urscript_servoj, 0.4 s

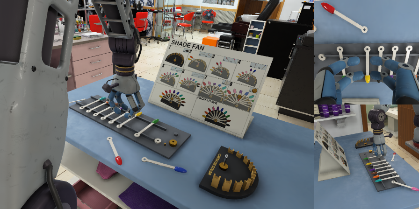R joints -23 22 115 0 43 -65, 742 191 58, 0 -1 -100, 2 100 -1, 21, tips 18 -21 131, 18 15 130, -18 15 130, -18 -15 131. Torso joints 361. Base. Camera 267 -215 437, 76 45 -48, 54 -84 6
servoj([-0.4098, 0.3913, 2.0028, -0.0069, 0.7535, -1.1378])
rq_move(213)
set_thumb([0.018, -0.021, 0.131])
set_index([0.018, 0.015, 0.130])
set_middle([-0.018, 0.015, 0.130])
set_ring([-0.018, -0.015, 0.131])
set_torso([0.361])
set_base([0.000, 0.000, 0.0000])

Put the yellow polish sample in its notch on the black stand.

servoj([-0.4107, 0.3987, 2.0055, -0.0020, 0.7406, -1.1406])
rq_move(230)
set_thumb([0.018, -0.015, 0.129])
set_index([0.018, 0.010, 0.128])
set_middle([-0.018, 0.010, 0.128])
set_ring([-0.018, -0.010, 0.128])
